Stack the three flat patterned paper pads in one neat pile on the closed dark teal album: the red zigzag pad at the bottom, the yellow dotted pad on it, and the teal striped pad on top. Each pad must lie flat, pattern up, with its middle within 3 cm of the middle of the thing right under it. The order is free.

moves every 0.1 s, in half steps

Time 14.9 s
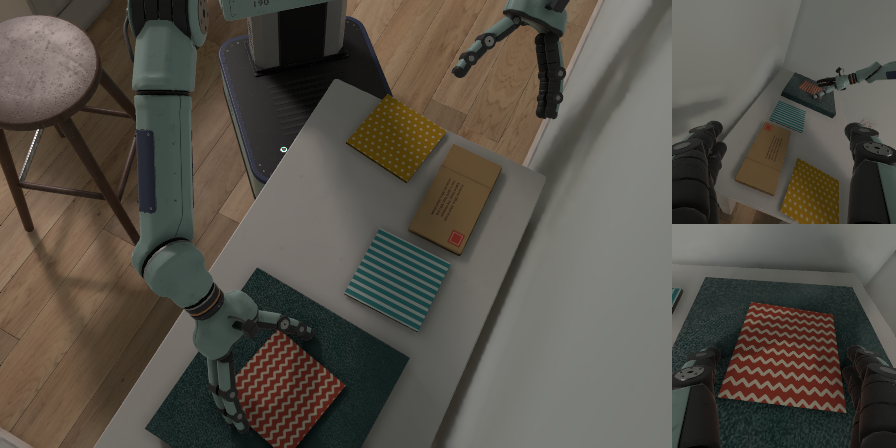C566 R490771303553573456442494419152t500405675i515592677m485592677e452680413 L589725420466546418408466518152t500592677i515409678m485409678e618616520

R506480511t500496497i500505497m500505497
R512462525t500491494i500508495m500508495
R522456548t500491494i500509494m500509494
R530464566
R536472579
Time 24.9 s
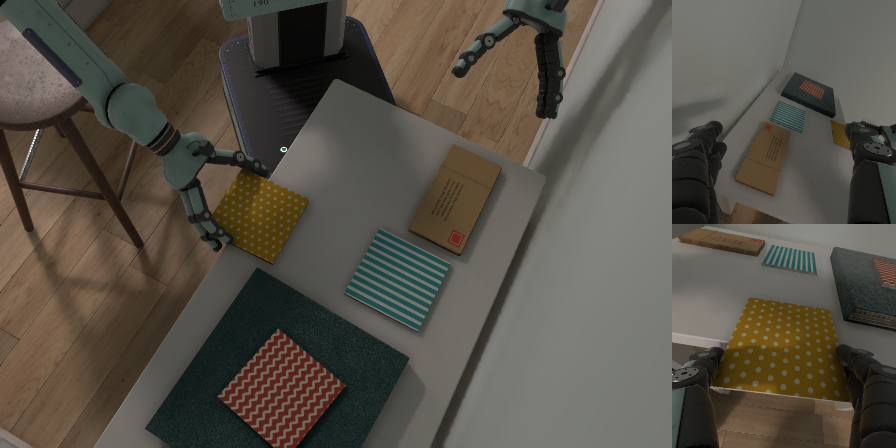C566 R471784388568564465460492409148t500412677i515577679m485590678e374682459 L589725420466546418408466518152t500592677i515409678m485409678e618616520

R502496499t500524506i500486503m500482505
R503478497t500524505i500484502m500479505
R508456493t500522504i500485502m500479505
R514434485i500484502
R521422474500502500500m500479506
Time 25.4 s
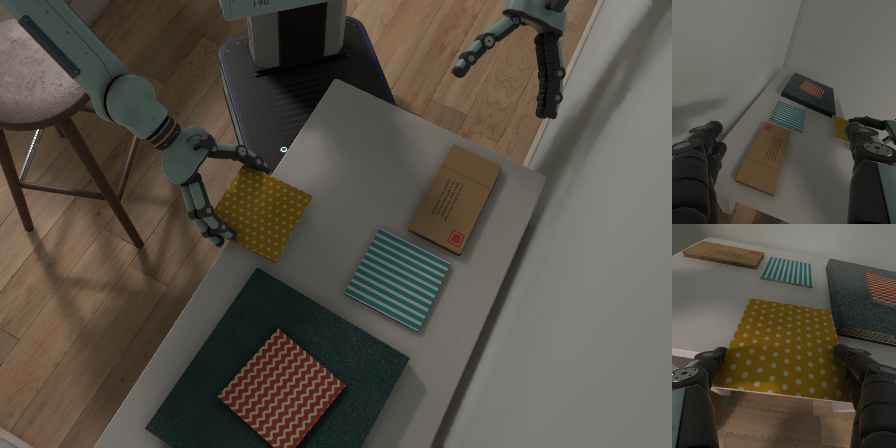C566 R473773385568564465460492409140t500418678i515574680m485587678e375675458 L589725420466546418408466518152t500592677i515409678m485409678e618616520

R523418455499504498500
R524420439499506498500
R522432426499506498500
R520442413499506496500
R516454407499508496500
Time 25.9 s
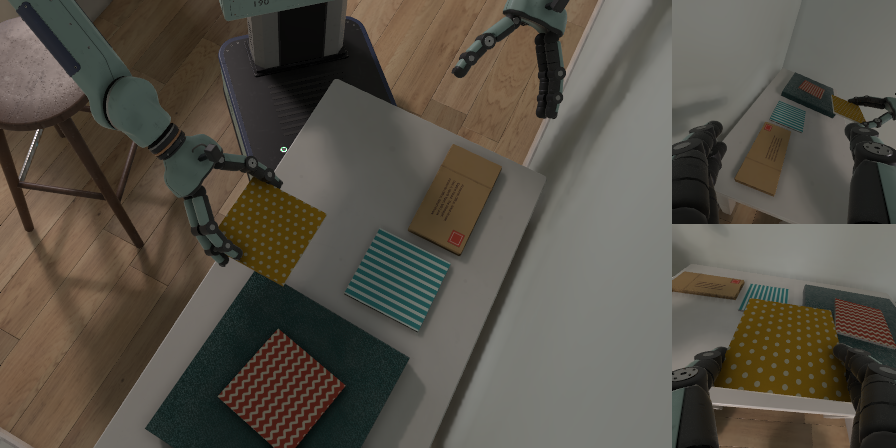C566 R479755367567563461455493411140t500418678i515574680m485587678e385662452 L589725420466546418408466518152t500592677i515409678m485409678e618616520

R510464402497510499500
R507474399497510499500
R504482396497510497500
R499492395497510499500
R497498394497512499500 L500500500
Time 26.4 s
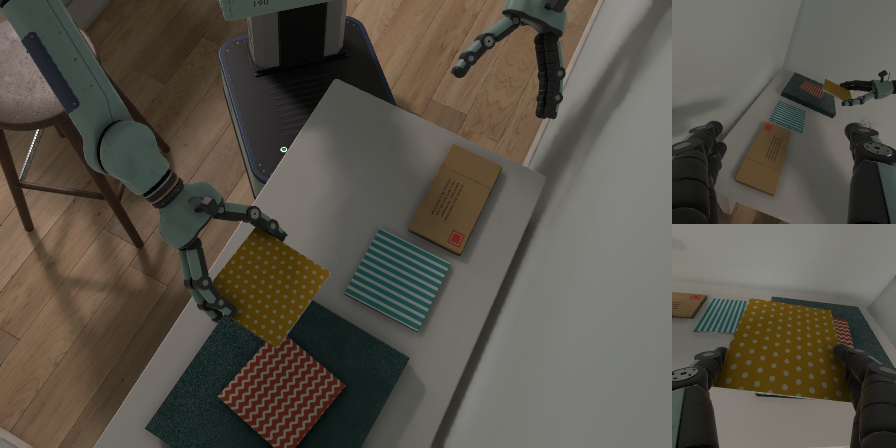C566 R479750342565562456449493415140t500418678i515574680m485587678e396664440 L589725420467546418408466518152t500592677i515409678m485409678e618615520

R498506396497512499500
R496514396497510499500
R494522405498510501500
R497528419498510501500
R501530439
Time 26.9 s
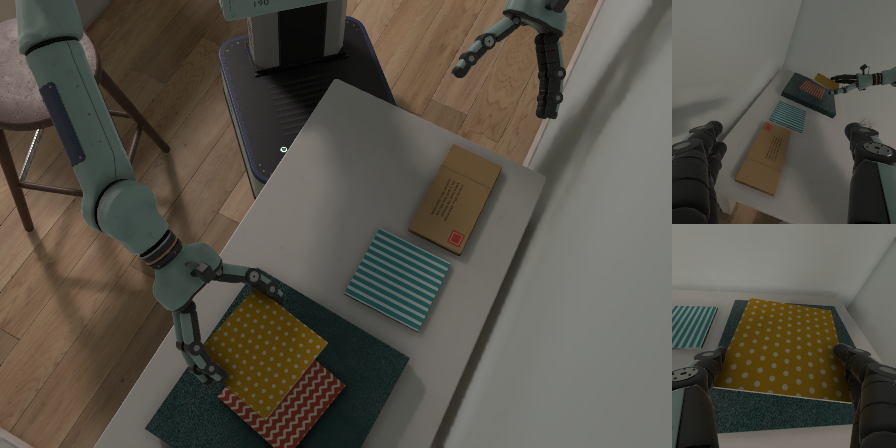C566 R479755315562561450441493419140t500418678i515574680m485587678e408675427 L589725420467546418408466518152t500592677i515409678m485409678e618615520

R500530456498506501500
R498520475
hold
hold
hold
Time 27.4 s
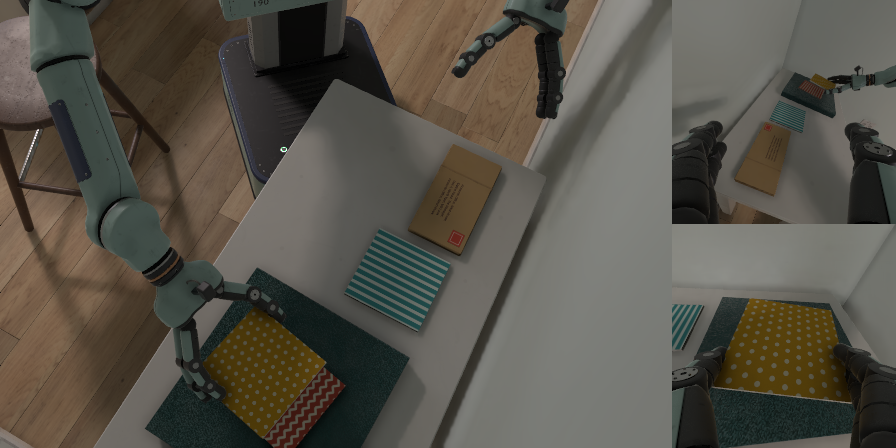C566 R479759310561561448440493421140t500418678i515574680m485587678e412680424 L589725420466546418408466518152t500592677i515409678m485409678e618616520

hold
R514508491501500504500
R528518482504500507500t500520504i500483502m500477506
R539528477507500508500
R534534476507500508500
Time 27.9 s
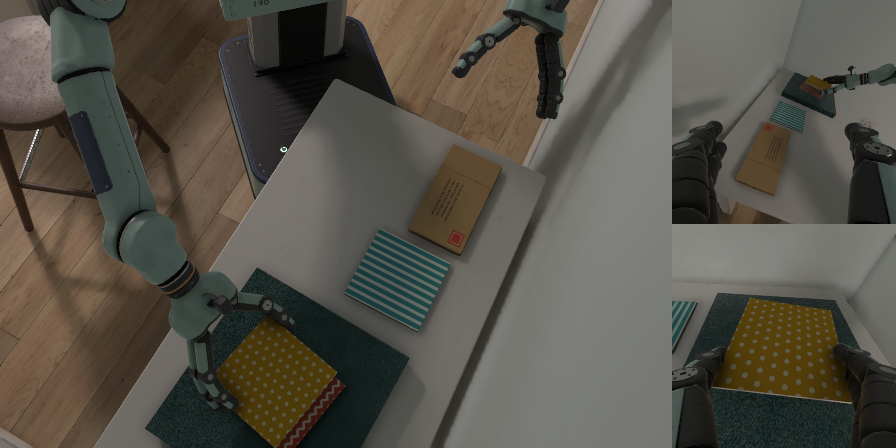C566 R484763307558565451440493420140t500418677i515574680m485587678e420682420 L589725420466546418408466518152t500592677i515409678m485409678e618616520

R526538483504500507500
R517536488502500506500
R509530495
R506522498
R500512500500502500500
